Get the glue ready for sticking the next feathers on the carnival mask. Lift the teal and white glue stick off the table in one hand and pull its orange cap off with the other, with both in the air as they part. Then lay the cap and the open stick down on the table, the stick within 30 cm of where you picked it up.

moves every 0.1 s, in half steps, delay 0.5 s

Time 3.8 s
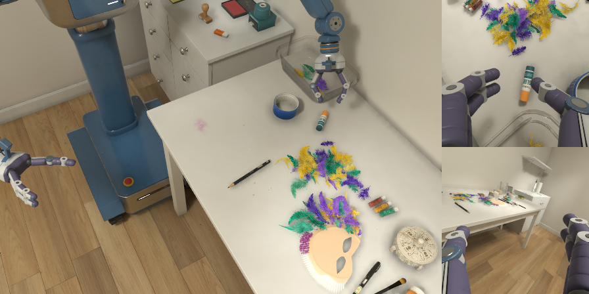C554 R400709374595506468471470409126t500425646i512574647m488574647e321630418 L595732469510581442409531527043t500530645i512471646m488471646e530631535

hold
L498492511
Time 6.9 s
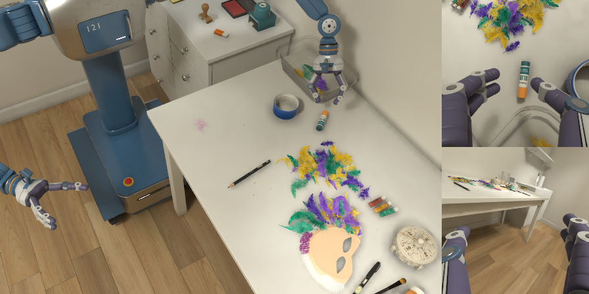C554 R400743374595506468471470409126t500425646i512574647m488574647e323662417 L594733470509583445411531532043t500530645i512471646m488471646e527648549

R495516503e541524483 Le499518455
R495512503e540518484
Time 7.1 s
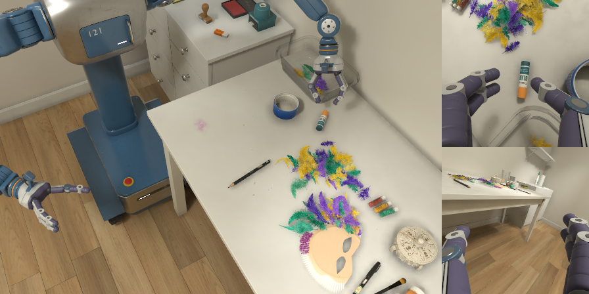C554 R400748374595506468471470409126t500425646i512574647m488574647e322669417 L594733470509583445411531532043t500530645i512471646m488471646e526652551

R494506502e540514484
hold
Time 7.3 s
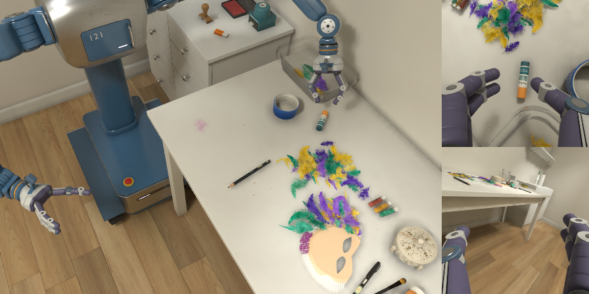C554 R400750374595506468471470409126t500425646i512574647m488574647e322670417 L594733470509583445411531532043t500530645i512471646m488471646e526653551

R495498503
hold
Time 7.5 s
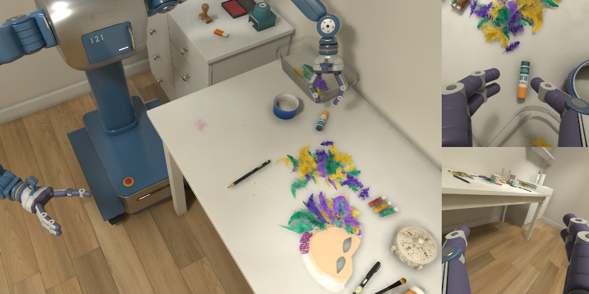C554 R400752374595506468471470409126t500425646i512574647m488574647e322673417 L594733470509583445411531532043t500530645i512471646m488471646e526655552

L492498510
hold
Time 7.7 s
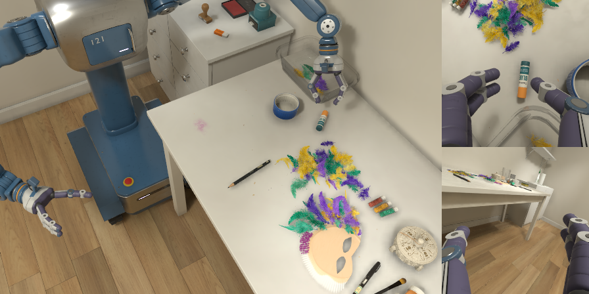C554 R400754374595506468471470409126t500425646i512574647m488574647e322674417 L594733470509583445411531532043t500530645i512471646m488471646e525656552

L494500509503500501500t500497500i500503500m500503500
L496516500512502507500t500492498i500506499m500506499
L496538491523504514500t500497500i500503500m500503500
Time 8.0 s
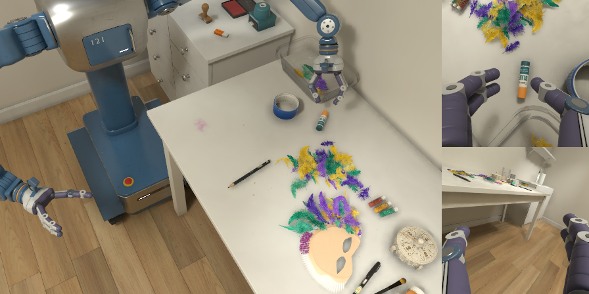C554 R400754374595506468471470409126t500425646i512574647m488574647e322675417 L594733470509583445411531532043t500530645i512471646m488471646e525656552

L495558482527504516500t500490498i500507499m500507499
L493564478523504514500t500502501i500499501m500499501
L491560487516502511500
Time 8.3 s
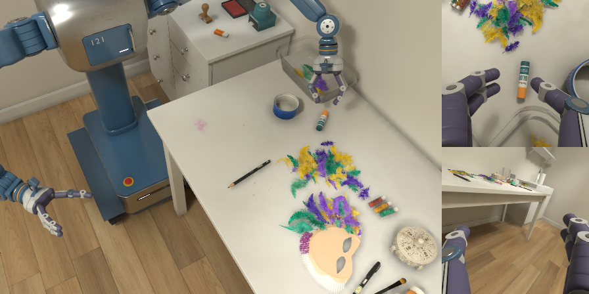C554 R400754374595506468471470409126t500425646i512574647m488574647e322675417 L594733470509583445411531532043t500530645i512471646m488471646e525656552

L490552495512500507500
L490542499508500505500i500499500m500499500
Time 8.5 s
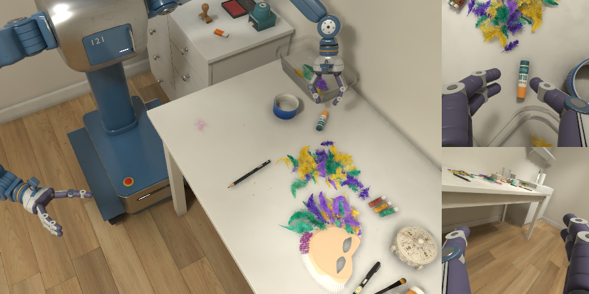C554 R400754374595506468471470409126t500425646i512574647m488574647e322675417 L594735470507585447410529534037t500527645i512473646m488473646e526656548

L491532504
L490516507
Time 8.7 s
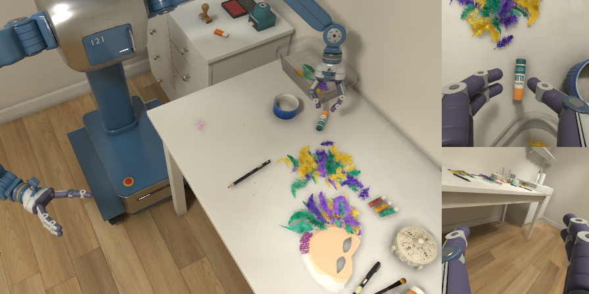C554 R400754374595506468471470409126t500425646i512574647m488574647e322675417 L594741468501590456410520538032t500524645i512475646m488475646e526660536

L492504510
hold
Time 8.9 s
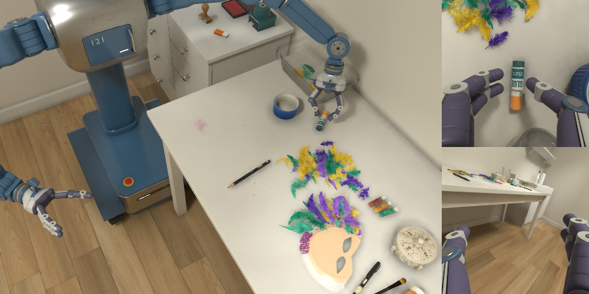C554 R400754374595506468471470409126t500425646i512574647m488574647e322675417 L594748465496592462409513540033t500525645i512475646m488475646e526666527

Lt500502501
Rt500504500i500496500m500496500 Lt500497501i500504500m500504500
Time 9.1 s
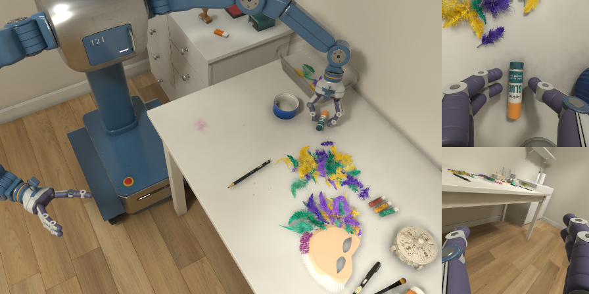C554 R400754374595506468471470409126t500425646i512574647m488574647e322675417 L593753464494593465409510541036t500527645i512474647m488474647e526671523

Rt500512500i500488500m500488500 Li500505500m500505500
Lt500496500
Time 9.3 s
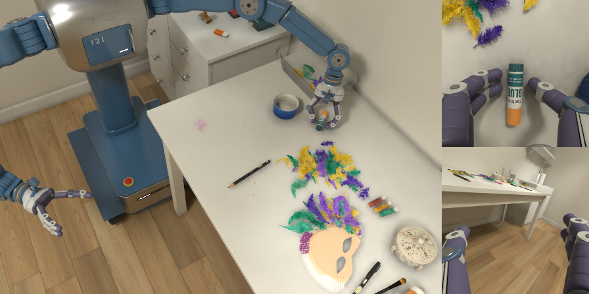C554 R400754374595506468471470409126t500425646i512574647m488574647e322675417 L593755464494594465409509541035t500526645i512474646m488474646e526673522

Rt500510499i500490499m500490499 Lt500495500i500505500m500505500
Rt500507499i500489499m500489499 Lt500495500i500505500m500505500
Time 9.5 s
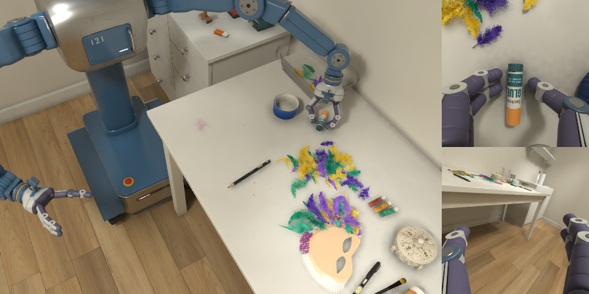C554 R400754374595506468471470409126t500425646i512574647m488574647e322675417 L593755464494593465409509541035t500526645i512474646m488474646e526673521

Rt500506500i500489500m500489500 Li500505500m500505500
Rt500506500i500488500m500488500 Lt500495500i500505500m500505500
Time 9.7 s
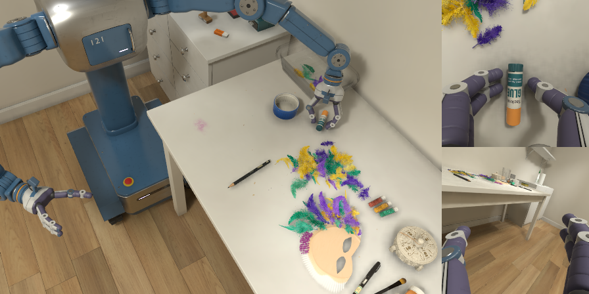C554 R400754374595506468471470409126t500428646i512571647m488571647e322675417 L593754464493594465409509541033t500525645i512476646m488476646e526673521

Rt500506500i500487500m500487500 Lt500495500i500505500m500505500
Rt500508500i500488500m500488500 Lt500495500i500505500m500505500
